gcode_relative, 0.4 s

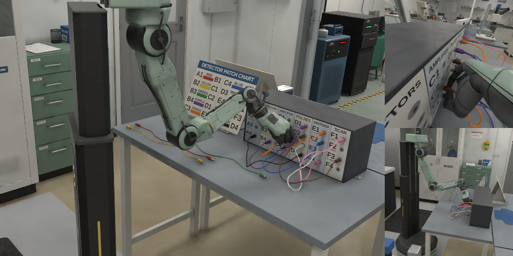R 698 98 86, 42 20 -88, 42 -91 0, 1, tips 20 41 128, 27 69 132, 8 54 75, -13 52 67. Base. Camera -266 -1410 831, 32 87 -37, 94 -32 4

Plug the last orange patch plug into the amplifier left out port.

G91 G1 X-56.9 Y50.5 Z21.9 A-0.3 B0.6 C11.7 S5.6
M100 (thumb) 0.3 -5.4 0.7
M100 (index) -1.1 6.5 -0.4
M100 (middle) 0.0 -0.5 4.1
M100 (ring) 0.0 -1.5 4.1
M100 (base) 0.4 0.0 0.0
